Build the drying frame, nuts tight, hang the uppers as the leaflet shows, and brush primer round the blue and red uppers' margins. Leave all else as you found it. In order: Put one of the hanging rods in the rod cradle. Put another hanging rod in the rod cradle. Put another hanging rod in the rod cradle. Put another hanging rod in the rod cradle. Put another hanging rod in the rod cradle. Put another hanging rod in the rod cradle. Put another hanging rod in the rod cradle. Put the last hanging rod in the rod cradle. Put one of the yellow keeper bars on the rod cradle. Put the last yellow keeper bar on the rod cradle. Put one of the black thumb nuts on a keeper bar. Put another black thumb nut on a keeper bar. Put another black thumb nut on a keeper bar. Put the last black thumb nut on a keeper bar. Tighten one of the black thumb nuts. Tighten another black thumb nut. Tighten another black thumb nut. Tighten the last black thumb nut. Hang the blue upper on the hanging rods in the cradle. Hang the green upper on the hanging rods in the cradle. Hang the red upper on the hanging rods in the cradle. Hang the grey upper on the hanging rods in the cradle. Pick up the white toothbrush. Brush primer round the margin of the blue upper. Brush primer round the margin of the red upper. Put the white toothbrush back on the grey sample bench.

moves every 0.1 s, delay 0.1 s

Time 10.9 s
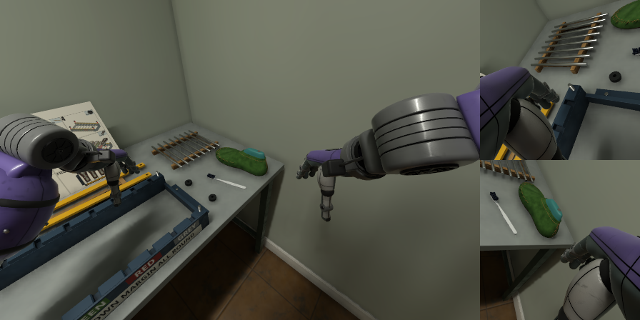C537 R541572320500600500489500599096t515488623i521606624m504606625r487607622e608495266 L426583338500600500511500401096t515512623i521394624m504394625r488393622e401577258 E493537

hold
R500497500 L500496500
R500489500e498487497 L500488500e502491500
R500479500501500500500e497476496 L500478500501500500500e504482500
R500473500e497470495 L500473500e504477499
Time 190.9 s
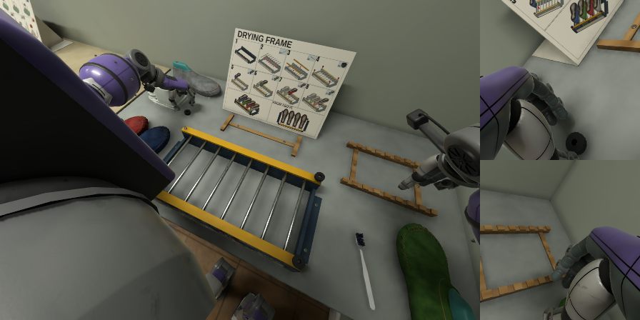C557 R597589294499600501595500532032t515523624i524571626m506571625r490540566e600568221 L444625401501600500418501443042t515482624i523425625m506425625r490459566e416562318 E540557

L500502500
L500511501
L500520501
L501521500
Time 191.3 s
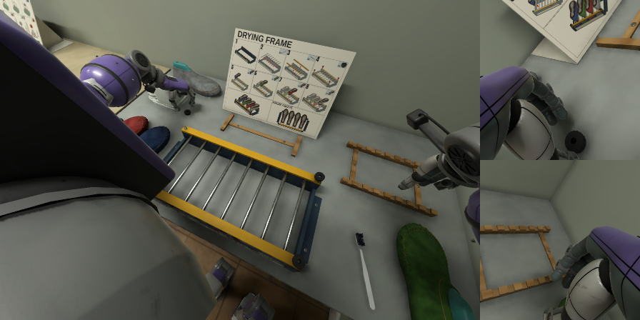C557 R597589294499600501595500532032t515523624i524571626m506571625r490540566e600568221 L444626401500600500418500443042t515482624i523425625m506425625r490459566e417563319 E540557

L501516500
L500508500
hold
hold
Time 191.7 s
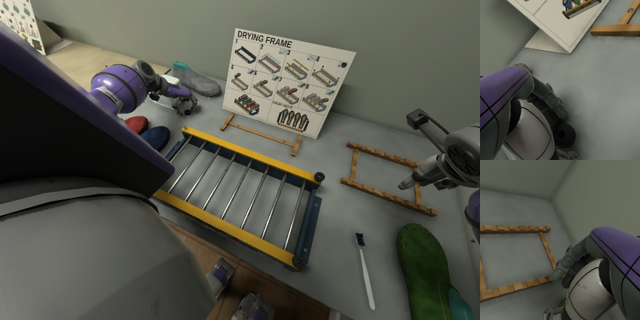C557 R597589294499600501595501532032t515523624i524571626m506571625r490540566e600568221 L444633401500600500418500443042t515482624i523425625m506425625r490459566e420567319 E540557

hold
Lt500495500i500505500m500505500
hold
Lt500495500i500505500m500505500
Lt500496500i500505500m500505500
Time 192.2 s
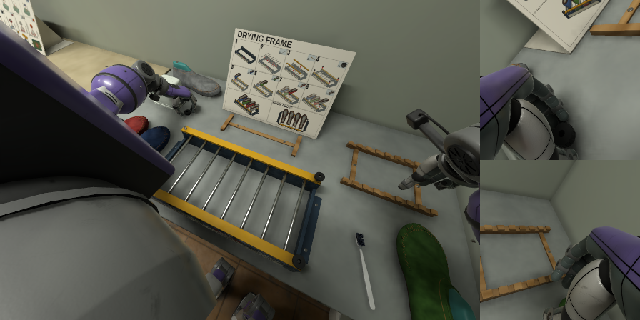C557 R597589294499600501595501532032t515523624i524571626m506571625r490540566e600568221 L444633401500600500418500443033t515478624i523429625m506429625r490459566e420567319 E540557

Lt500497500i500505500m500505500
Lt500497500i500505500m500505500
Lt500496500i500505500m500505500
Li500505500m500505500
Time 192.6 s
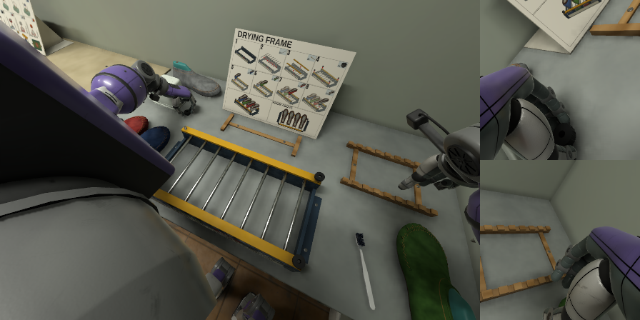C557 R597589294499600501595501532032t515523624i524571626m506571625r490540566e600568221 L444633401500600500418500443024t515474624i523435625m506435625r490459566e420567319 E540557

Lt500501500i500506500m500506500
Lt500496499i500502499m500502499
Lt501488497i499503498m500503497r500500498
Lt502480495i499505498m500505497r500500497
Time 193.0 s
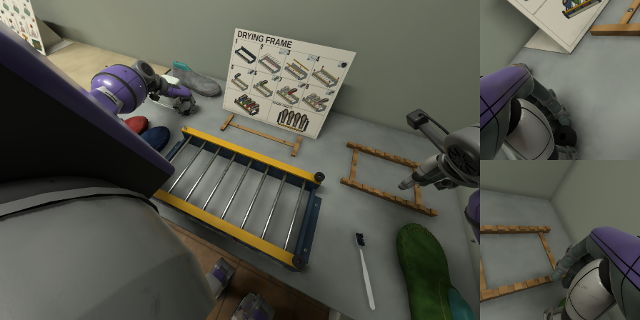C557 R597589294499600501595501532032t515523624i524571626m506571625r490540566e600568221 L444633401500600500418500443022t515475624i524438625m506438626r490459566e420567319 E540557

Lm500507497
Li499508498m499508497r500500497
L501493500i498510497m499509497r500500497
L502481500500499500500
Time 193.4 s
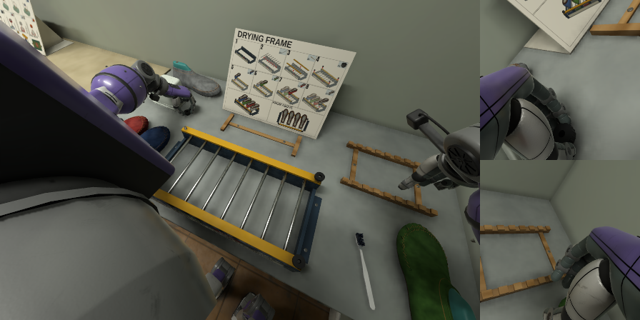C557 R597589294499600501595501532032t515523624i524571626m506571625r490540566e600568221 L444633401500600500418500443019t515471624i524437626m506437625r490459562e420567319 E540557

L506469498500496500500r500500497
L515463494500491500500
L522463489500486500500e470469489
L526464485500484500500i499509497r500499497
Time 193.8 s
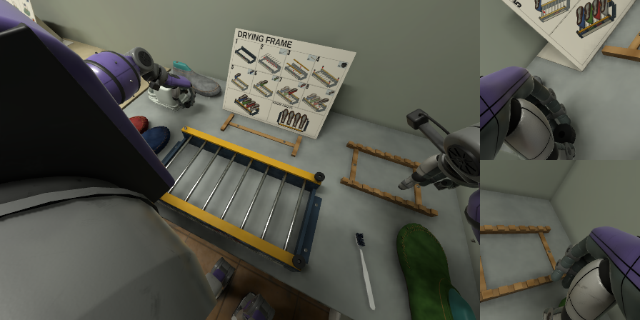C557 R597589294499600501595501532032t515523624i524571626m506571625r490540566e600568221 L448620399499600500423500436019t515471624i523437625m506437625r490459559e412561316 E540557

L525470478499484499500e478473489
L519477470499483499500e481494480
L509484462499483499500r500499499
L500490455500483499500
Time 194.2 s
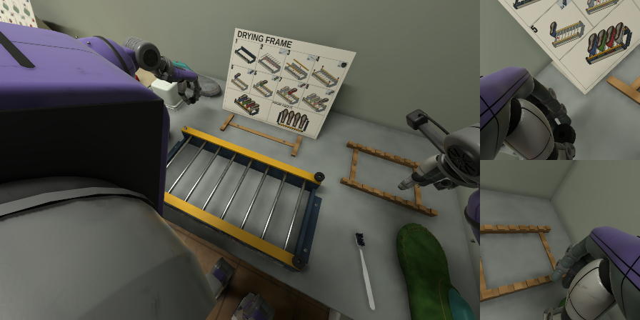C557 R597589294499600501595501532032t515523624i524571626m506571625r490540566e600568221 L457608389499600500441500419019t515472624i524438625m506437625r490458556e402550310 E540557

L493495452500484500500
L490499451499486500500
L491504458499488500500
L493510468499491500500
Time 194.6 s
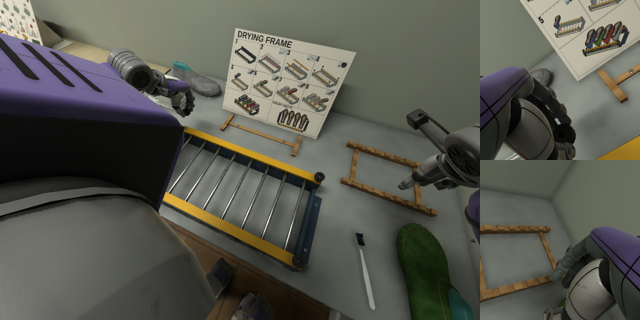C557 R597589294499600501595501532032t515523624i524571626m506571625r490540566e600568221 L454606369500600501460501408019t515472624i524438625m506437625r490458556e396561292 E540557

L497510481499495500500
L499506492
hold
hold
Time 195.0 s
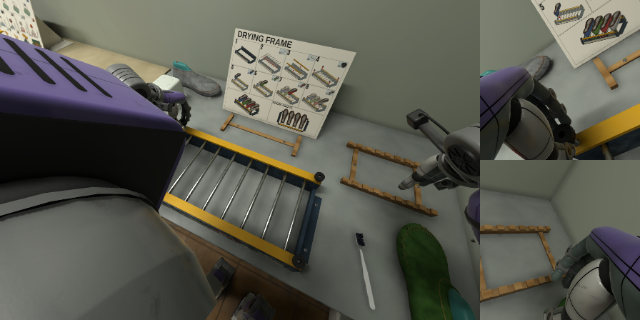C557 R597589294499600501595501532032t515523624i524571626m506571625r490540566e600568221 L453609362500600500467500406019t515472624i524438625m506437625r490458556e395565283 E540557

hold
L501504500
L501508501
L500510501
L500509500
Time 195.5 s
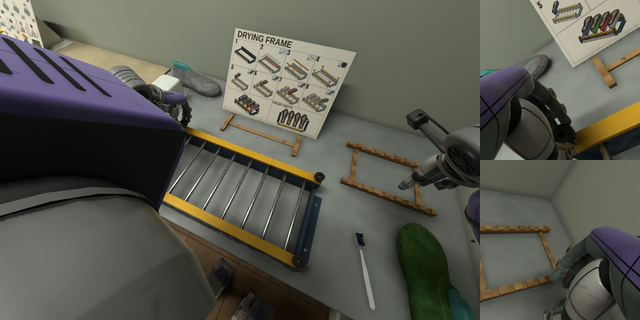C557 R597589294499600501595501532032t515523624i524571626m506571625r490540566e600568221 L453611362500600500467500406019t515472624i524438625m506437625r490458556e395566283 E540557

L500508500
L500507500
L500505500
L500502500500503499500
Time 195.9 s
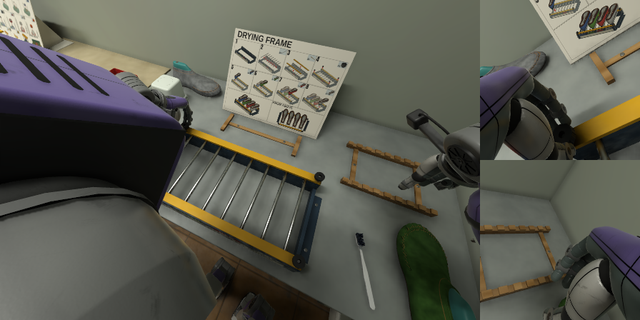C557 R597589294499600501595501532032t515523624i524571626m506571625r490540566e600568221 L453614362500600500467500406019t515472624i524438625m506438625r490458556e395567283 E540557

L500502499499519500500
L500502499499537500500e486463514
L500502499499545500500
L500502500500545500500
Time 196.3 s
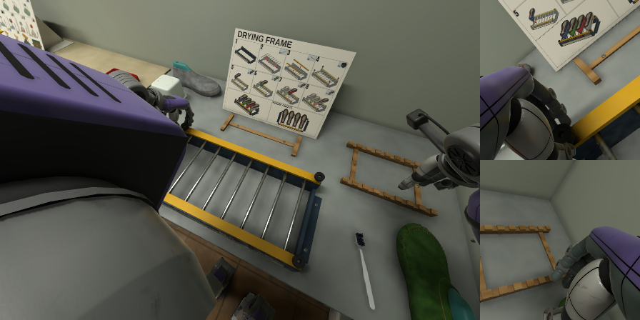C557 R597589294499600501595501532032t515523624i524571626m506571625r490540566e600568221 L453614362500600499442499419019t515472624i524438625m506438625r490458556e392559285 E540557

L500502500500547499500
L500502500500551499500
L500502500500553499500
L500501500499548500500
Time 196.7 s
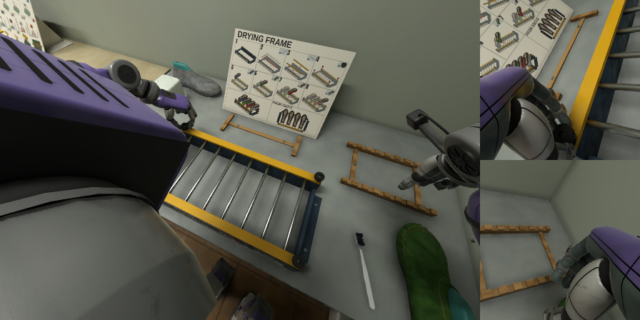C557 R597589294499600501595501532032t515523624i524571626m506571625r490540566e600568221 L453614362500600500403500475019t515472624i524438625m506438625r490458556e394552297 E540557

L501501500499542500500
L501501500500537500500
L499501500500530499500t500483495m500505498r499499500e517480527
L498501500500523500500e514497517
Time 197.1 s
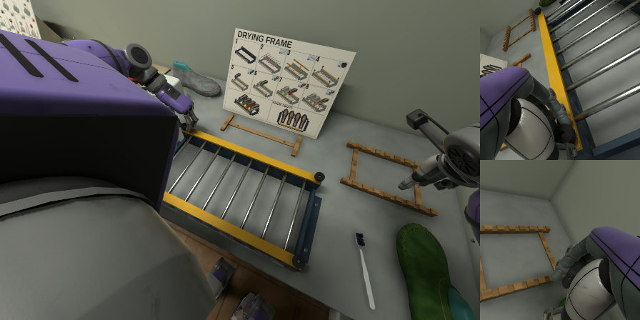C557 R597589294499600501595500532032t515523624i524571626m506571625r490540566e600568221 L453614362500600500408500538019t516473624i524438625m506439625r490458556e402544313 E540557

L499501500500521500500
L500501500500521500500
L500501500500521500500
L500501500500527500500
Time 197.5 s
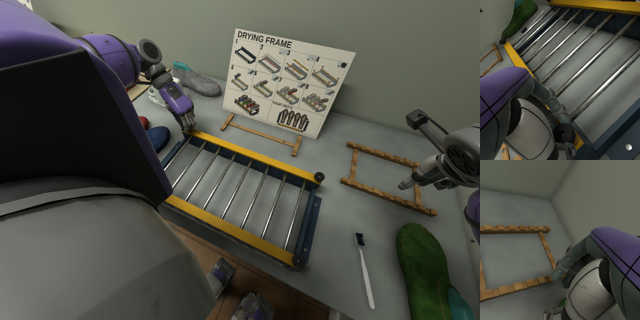C557 R597589294499600501595500532032t515523624i524571626m506571625r490540566e600568221 L453615362500600500425500566019t515472624i524438625m506438625r489457556e408547318 E540557

L500501500500541500500
L500501501500541500500e526515516
L501500501500523501500
hold
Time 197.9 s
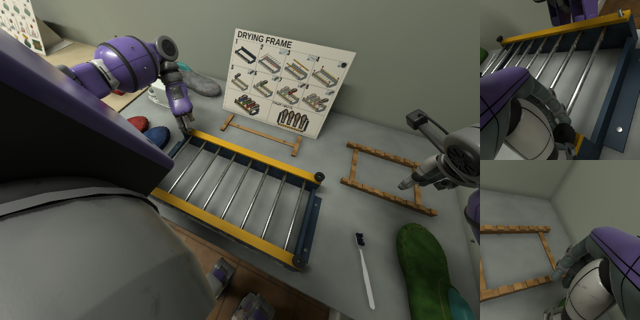C557 R597589294499600501595500532032t515523624i524571626m506571625r490540566e600568221 L453614362501600500465501594019t515471624i524437625m506438625r489457556e417555323 E540557

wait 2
Lt500491498i499505499m500504499
Lt500499500i500501500m500501500
Lt500501500i500499500m500499500
Lt500501500i500499500m500498500
Lt500502500i500498500m500498500
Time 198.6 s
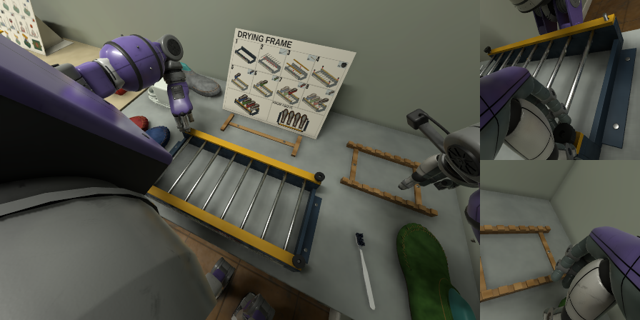C557 R597589294499600501595500532032t515523624i524571626m506571625r490540566e600568221 L453614362500600500471500596022t515473624i524436626m506436626r489457556e418555324 E540557

Lt500502500i500497500m500497500
L500501500t500508500i500491500m500491500r500501503
Li500490500m500490500r500501505
Lr500501505
Lr501501505
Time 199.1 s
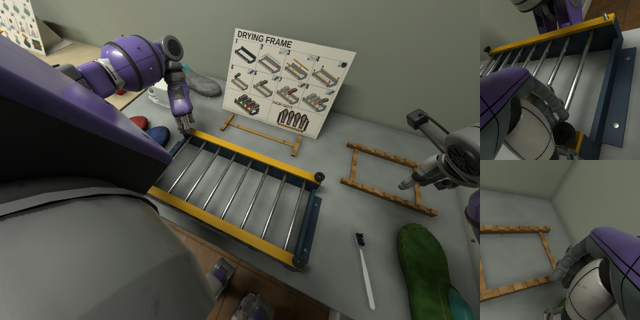C557 R597589294499600501595501532032t515523624i524571626m506571625r490540566e600568221 L453615362500600500471500596039t515480624i524426626m506427626r489458560e418555324 E540557

Lr501501504
Lr501502504
Lm501500500r500501503
hold
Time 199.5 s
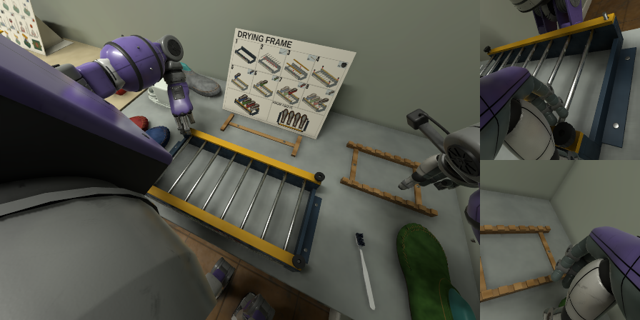C557 R597589294499600501595501532032t515523624i524571626m506571625r490540566e600568221 L453615362500600500471500596042t515482624i524424626m506425626r490459565e418555324 E540557

L500493500
L502479501500499499500e495484503
L508471503499495498500e497483504
L519474507498489495500e503494504
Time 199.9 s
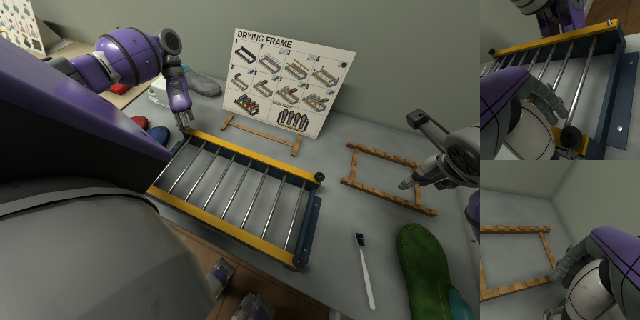C557 R597589294499600501595500532032t515523624i524571626m506571625r490540566e600568221 L454609363501600500470500595042t515482624i524424626m507425626r490460566e417552324 E540557

L528481510497485492500
L531486511497483492500
L530489510497482492500
L530491510497482492500
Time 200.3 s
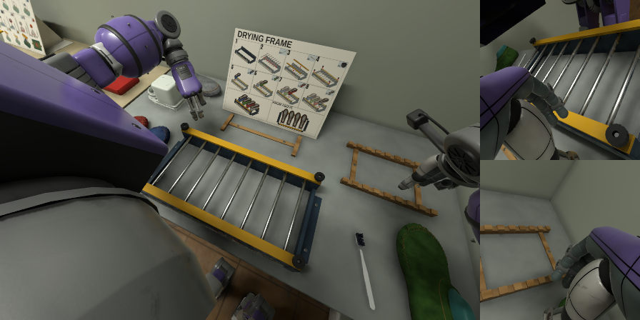C557 R597589294499600501595500532032t515523624i524571626m506571625r490540566e600568221 L466601366511599497449508586042t515482624i524424626m507425626r490460566e419552326 E540557

L530490510498483492500
L530491510498483492500
L526492510497483492500
L523493509496482492500
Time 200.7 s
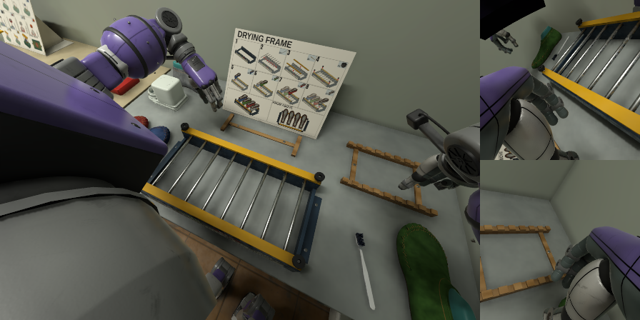C557 R597589294499600501595500532032t515523624i524571626m506571625r490540566e600568221 L479597371523597498431518570042t515482624i524424626m507425626r490460566e422555327 E540557

L521494509495482493500
L518496508494482493500
L514497508494483494500
L510498507493483494500
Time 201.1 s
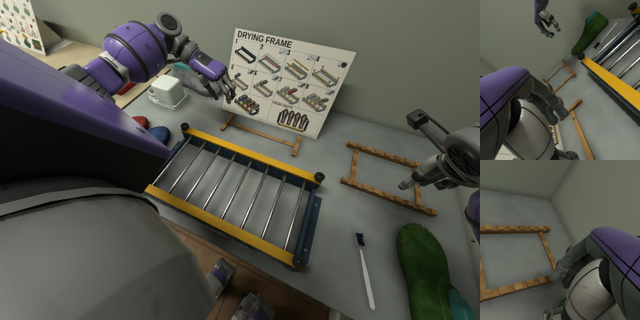C557 R597589294499600501595501532032t515523624i524571626m506571625r490540566e600568221 L488594374534594497417531547042t515482624i524424626m507425626r490460566e422557326 E540557

L507499507493483494500
L504501506492483495500
L500502505491484495500
L497503505490484495500
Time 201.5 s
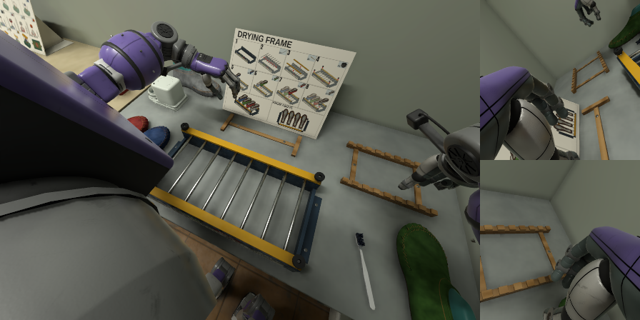C557 R597589294499600501595501532032t515523624i524571626m506571625r490540566e600568221 L491594377542591496411541521042t515482624i524424626m507425626r490460566e419559323 E540557

L495504505489484496500
L493505504489485496500
L491506504490485496500
L488507503490484497500
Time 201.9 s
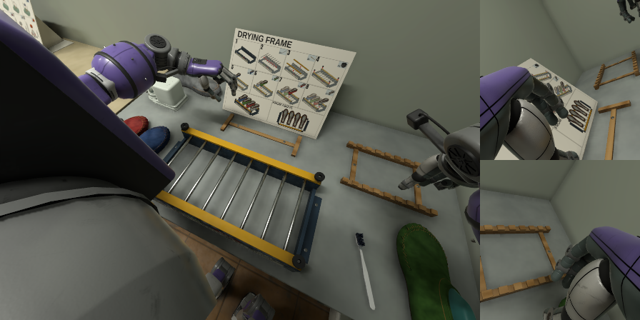C557 R597589294499600501595501532032t515523624i524571626m506571625r490540566e600568221 L489596379549587492413548493042t515482624i524424626m507425626r490460566e415560319 E540557

L486507502489484498500
L484508501489484498500
L482509500490484498500
L480510500490483499500
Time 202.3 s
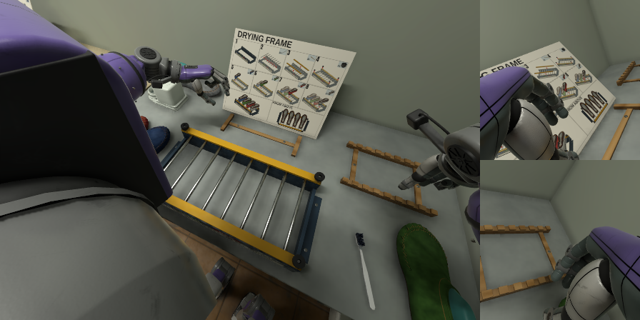C557 R597589294499600501595501532032t515523624i524571626m506571625r490540566e600568221 L483599380554584491419548465042t515482624i524424626m507425626r490460566e409560313 E540557

L477510499490484499500e484494483
L475511498490484500500
L471513498490483501500
L468514496490483502500
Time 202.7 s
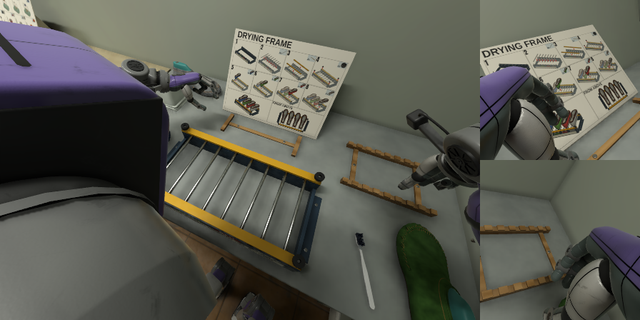C557 R597589294499600501595501532032t515523624i524571626m506571625r490540566e600568221 L473603379556582492432541440042t515482624i524424626m507425626r490460566e402559306 E540557

L466514496490484503500
L464514495490484503500
L463512495491483504500
L461511494491483505500
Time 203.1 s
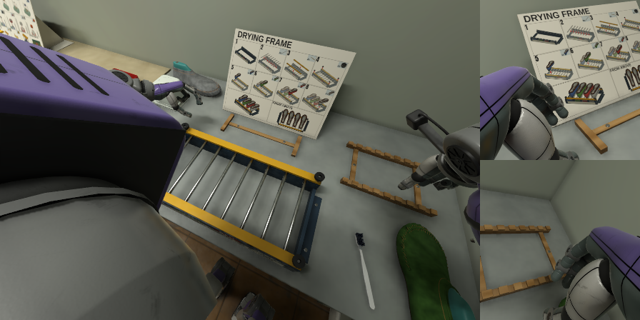C557 R597589294499600501595501532032t515523624i524571626m506571625r490540566e600568221 L458609378555583494448528419042t515482624i524424626m507425626r490460566e396556297 E540557

L459508493492484507500e486478484
L458505493493484508500e487474487
L457502493494485509500e488474484
L455498492495485511500e489477482
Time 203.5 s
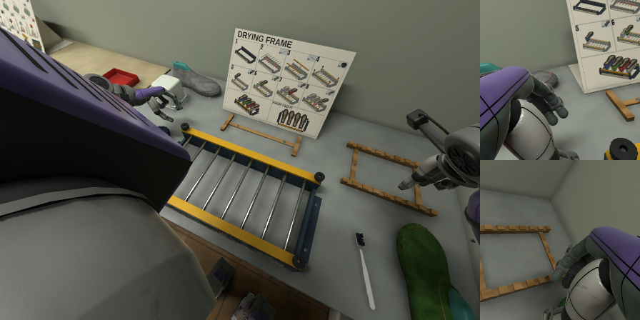C557 R597589294499600501595501532032t515523624i524571626m506571625r490540566e600568221 L439612375547588497468514406042t515482624i524424626m507425626r490460566e390547290 E540557

L454494491496486513500e491482479
L454491491497487514500e492485477
Re500499500 L453489491497488515500e494492478
L453489492498488516500e496499478
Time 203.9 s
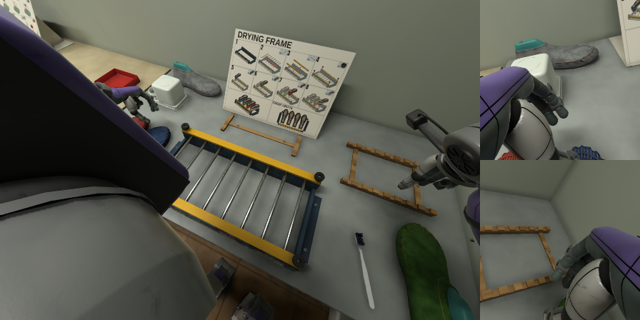C557 R597589295499600501595500532032t515523624i524571626m506571625r490540566e601568221 L419610372530595500486505401042t515482624i524424626m507425626r490460566e386540281 E540557

L451492495498489515500e499512481
L449495500498489515500e501518488
L449506507498490513500e505524500
Re499500500 L454515517499493510500e506518515
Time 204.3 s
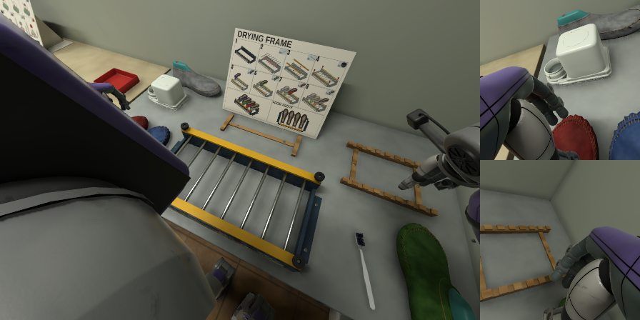C557 R597589294499600501595501532032t515523624i524571626m506571625r490540566e600568221 L396606370508600501502500400042t515482624i524424626m507425626r490460566e385543273 E540557

L461525525499496507500
L467533531499498504500
L473533533
L478530530
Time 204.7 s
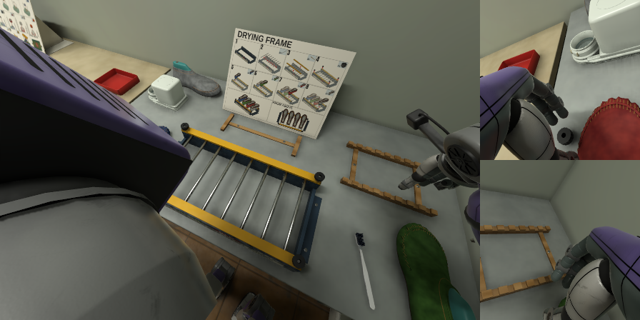C557 R597589294499600501595500532032t515523624i524571626m506571625r490540566e600568221 L380618381501600499508499400042t515482624i524424626m507425626r490460566e388549284 E540557

L484520522501500501500
L492508512
hold
hold
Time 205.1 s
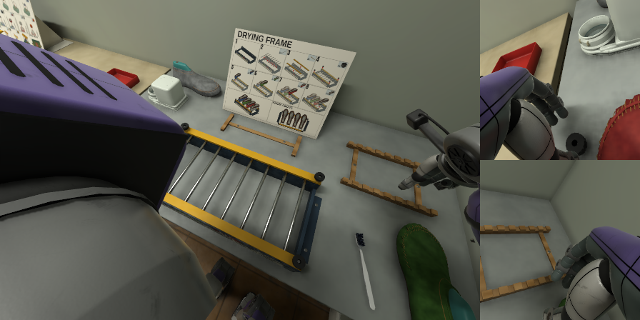C557 R597589294499600501595500532032t515523624i524571626m506571625r490540566e600568221 L374625388500600499508499400042t515482624i524424626m507425626r490460566e395554297 E540557

hold
L501511500
L501521499
L500522499
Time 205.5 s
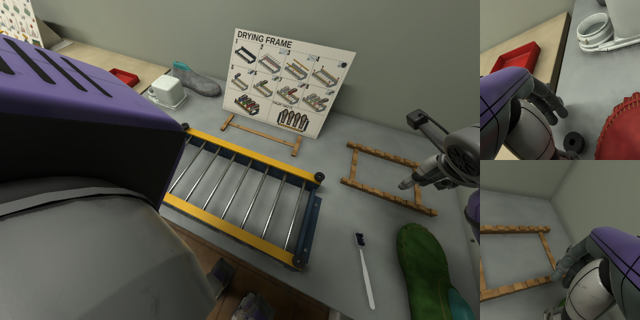C557 R597589294499600501595501532032t515523624i524571626m506571625r490540566e600568221 L375628388500600499508499400042t515482624i524424626m507425626r490460566e395554297 E540557

L500516500
L500509500
hold
hold
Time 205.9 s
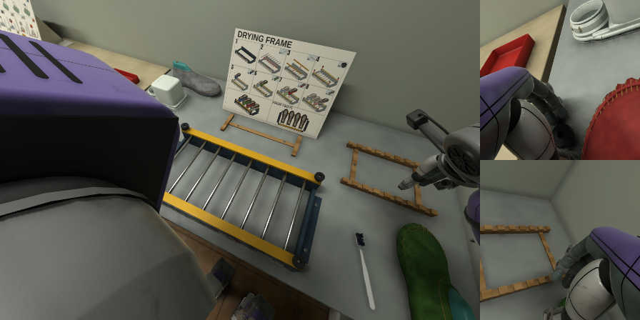C557 R597589294499600501595501532032t515523624i524571626m506571625r490540566e600568221 L375634388500600500508500400042t515482624i524424626m507425626r490460566e398559299 E540557

hold
Lt500495501i499506500m500506500
Lt500495501
Lt500495500i500506500m500506500
Lt500494500i500506500m500506500
Lt499494500i500506500m500506500
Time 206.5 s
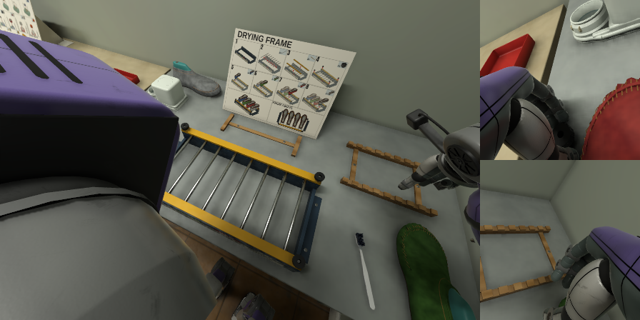C557 R597589294499600501595501532032t515523624i524571626m506571625r490540566e600568221 L375634388500600500508500400032t516477625i523430626m507430626r490460566e398559299 E540557

Lt499495500i500506500m500506500
Lt500494500i500506500m500506500
Lt500499499i500506499m500501499
Lt500497499i500503499m500503499
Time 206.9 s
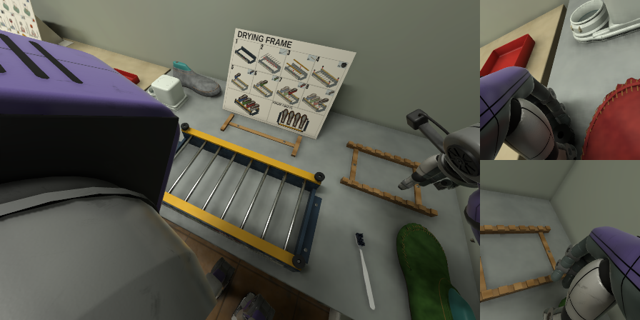C557 R597589294499600501595501532032t515523624i524571626m506571625r490540566e600568221 L375634388500600500508500400022t515473625i524436626m507436626r490460566e398559299 E540557

Lt501490498i499504499m499505498r500500499
Lt502482495i499505498m499508497r500500497
Lt502481495i499507498m499508497
Lm500509497r500500497
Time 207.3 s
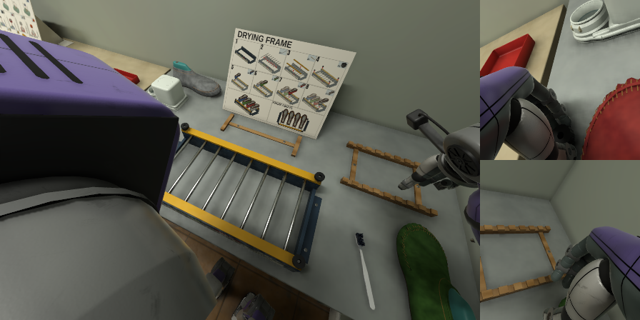C557 R597589294499600501595501532032t515523624i524571626m506571625r490540566e600568221 L375634388500600500508500400020t515472625i524438626m506437626r490460565e398559299 E540557

Lt501484495r500500497
L500492500t500486496i499506498m500508497
L500479500r500500497
L502468496500501500500r500499497
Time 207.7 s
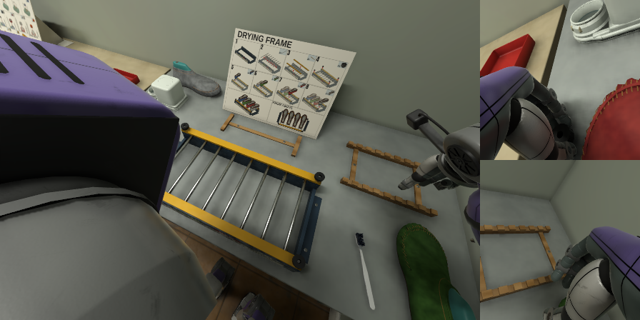C557 R597589294499600501595501532032t515523624i524571626m506571625r490540566e600568221 L375632388500600500508500400019t516471624i524438626m507436626r490459561e397558299 E540557

L507463490500504500500
L513464480500507500500i498507498m499509496r500499497
L520467471500511500500t501484496m499510496r500499498e483486460
L523469464500514500500t501482495i498508498m500511496e485488458
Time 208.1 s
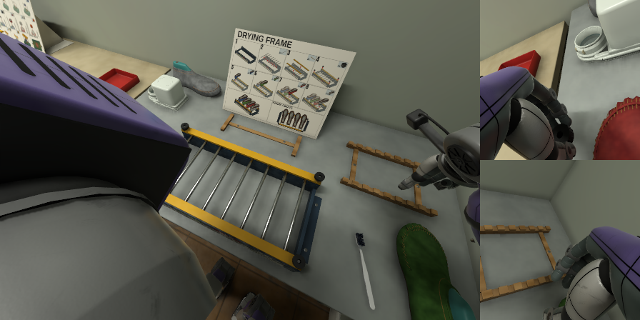C557 R597589294499600501595501532032t515523624i524571626m506571625r490540566e600568221 L378618384500600500503500400019t515471624i524438625m506436626r490458558e391551289 E540557

L525470461500515499500t501481494i499509497r500499499e489492457
L526472461500515499500e496506458
L527473460499515499500e499509461
L528476460499516499500e503514465
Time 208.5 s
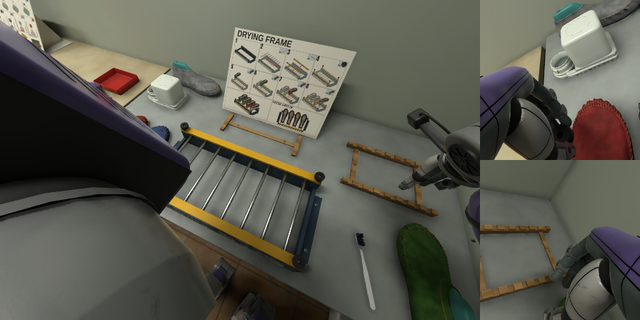C557 R597589294499600501595501532032t515523624i524571626m506571625r490540566e600568221 L388604368499600501482501402018t515471625i524439625m507437626r490457556e386548271 E540557

L529482458499517499500
L529486457500517499500
L531493455499517499500
L531501455499517499500
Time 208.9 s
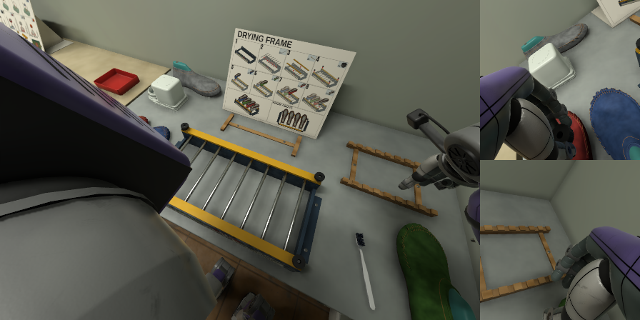C557 R597589294499600501595500532032t515523624i524571626m506571625r490540566e600568221 L400596350499600501459500409018t515471625i525439625m507436626r490457556e387551255 E540557

L531507455499518499500
L531512456499518499500
L530516457499517499500
L530518457499517498500
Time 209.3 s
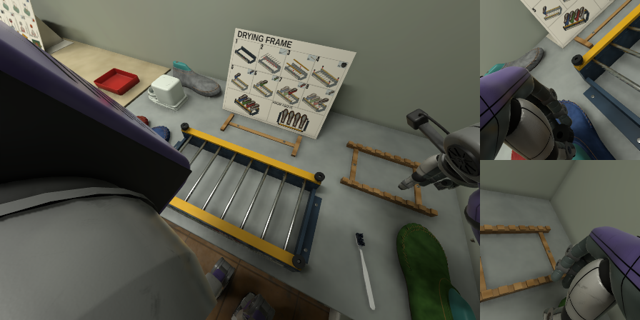C557 R597589294499600501595501532032t515523624i524571626m506571625r490540566e600568221 L412597331498600501438499422018t515471625i525439625m507436626r490457556e391553241 E540557

L530519457499517498500
L526519462500514499500
L520520472500511499500
L512517483499507499500
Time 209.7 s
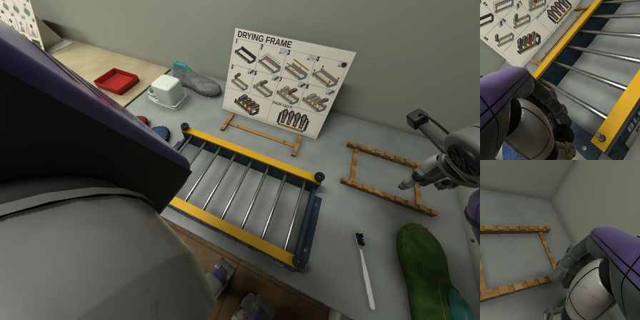C557 R597589294499600501595501532032t515523624i524571626m506571625r490540566e600568221 L424605313499600501421500438018t515471625i525439625m507436626r490457556e397555228 E540557

L505509493t501484495i498506498m499510495
Lt500487496i498505498m499509496
hold
Lm500508497
